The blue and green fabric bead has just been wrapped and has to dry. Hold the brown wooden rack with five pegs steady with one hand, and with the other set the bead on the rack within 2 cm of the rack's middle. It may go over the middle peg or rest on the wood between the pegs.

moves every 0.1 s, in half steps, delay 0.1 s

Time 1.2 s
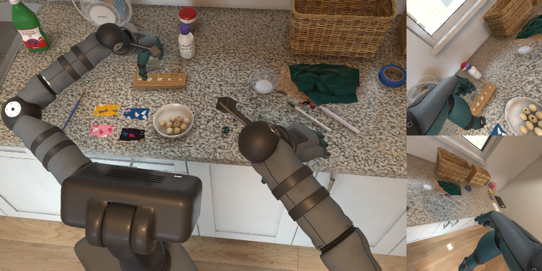C557 R529681352500600500579500562096t515488623i521606624m504606625r487607622l472604602e544649281 L449715451501600500470500405069t515495625i521411626m504411625r488410622l472408608e390679385

L495534544500466502500
L496546548502466502500
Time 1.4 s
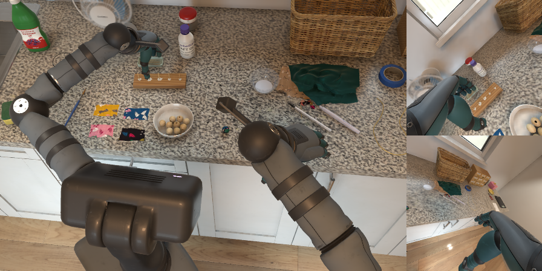C557 R529681352500600500579500562096t515488623i521606624m504606625r487607622l472604602e544649281 L449719457500600500483500401070t515496625i521411626m504411625r488410622l472408608e393682389

L495556546502472500500
L494564542500482500500
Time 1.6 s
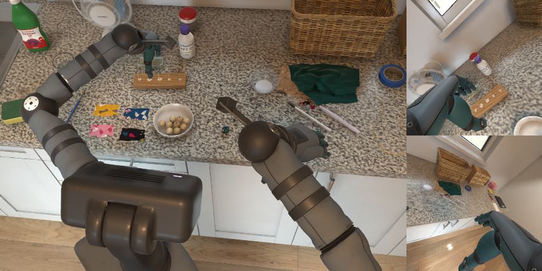C557 R529681353500600500579500562096t515488623i521606624m504606625r487607622l472604602e544649280 L448726462500600500493500400070t515496625i521411626m504411625r488410622l472408608e396687392

L494556532500490500500
L498538519
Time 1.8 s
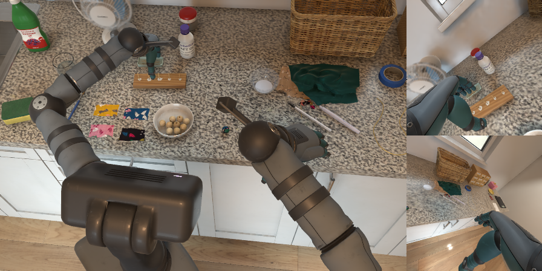C557 R529681353500600500579500562096t515488623i521606624m504606625r487607622l472604602e544649280 L448732466500600499496499400070t515496625i521411626m504411625r488410622l472408608e398690394

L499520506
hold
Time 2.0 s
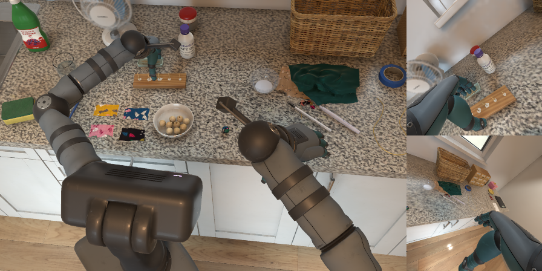C557 R529681353500600500579500562096t515488623i521606624m504606625r487607622l472604602e544649280 L448734467500600499496499400070t515496625i521411626m504411625r488410622l472408608e398691394

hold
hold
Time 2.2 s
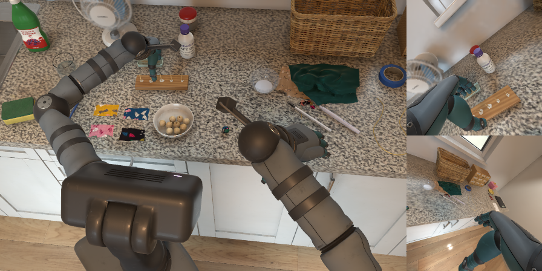C557 R529681352500600500579500562096t515488623i521606624m504606625r487607622l472604602e544649280 L448734466500600500496500400070t515496625i521411626m504411625r488410622l472408608e398691394

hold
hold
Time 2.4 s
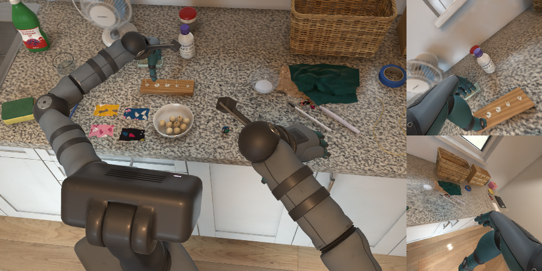C557 R529681352500600500579500562096t515488623i521606624m504606625r487607622l472604602e544649280 L448734466500600500496500400070t515496625i521411626m504411625r488410622l472408608e398691394

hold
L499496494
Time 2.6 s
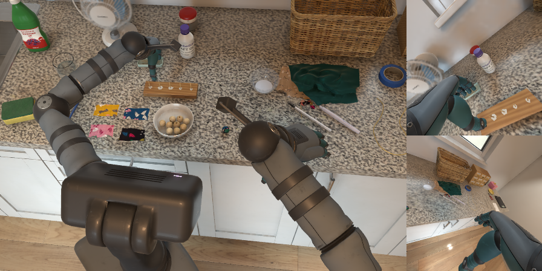C557 R529681352500600500579500562096t515488623i521606624m504606625r487607622l472604602e544649280 L448734467500600500496500400070t515496625i521411626m504411625r488410622l472408608e398691394

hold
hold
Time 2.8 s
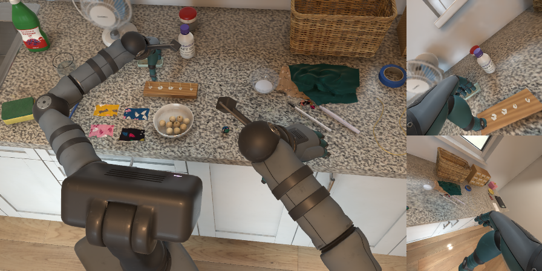C557 R529681352500600500579500562096t515488623i521606624m504606625r487607622l472604602e544649280 L448733466500600500496500400070t515496625i521411626m504411625r488410622l472408608e398690394

hold
L508500488t500498500i500501500m500502500r500502500l500502501
L518502478500504500500i500500499m500501500
